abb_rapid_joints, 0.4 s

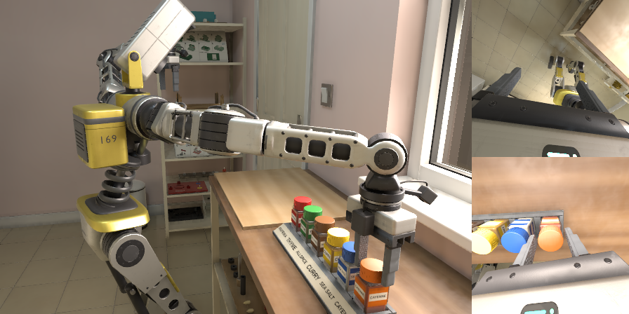R joints 58 100 -69 45 -79 86 139, 181 -764 102, 1 0 -100, -22 -97 0, 56. L joints 159 60 -114 114 -45 110 -125, 280 259 360, 0 0 -100, 0 -100 0, 110. Torso joints 410. Base. Camera -340 -1083 452, 56 79 -25, 82 -58 0
T_ROB_R: MoveAbsJ [58.2,99.7,-69.2,45.0,-78.6,85.8,138.8], vmax, fine, tool0;
T_ROB_R: g_MoveTo 55.8;
T_ROB_L: MoveAbsJ [158.7,59.6,-113.8,113.8,-44.5,110.3,-124.5], vmax, fine, tool0;
T_ROB_L: g_MoveTo 110.0;
Set_torso [409.6];
Set_base [0.0,0.0,0.0];

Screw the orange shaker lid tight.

T_ROB_R: MoveAbsJ [58.0,100.7,-62.0,45.8,-83.2,91.0,139.6], vmax, fine, tool0;
